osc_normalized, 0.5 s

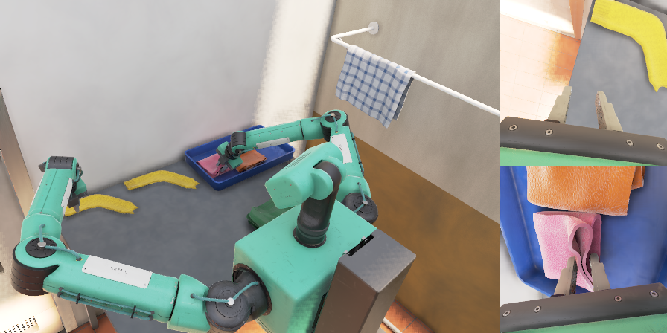R 738 -287 41, 48 1 -87, -87 -12 -48, 20. L 722 355 157, 21 0 -98, 7 -100 1, 36. Base. Camera -298 592 1100, 55 -57 -61, -66 -74 9

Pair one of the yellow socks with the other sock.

[-0.089, 0.003, 0.095, -0.001, 0.004, 0.002, 0.63, 0.002, -0.001, -0.002, 0.000, 0.000, 0.000, 0.34, 0.000, 0.000, 0.000]
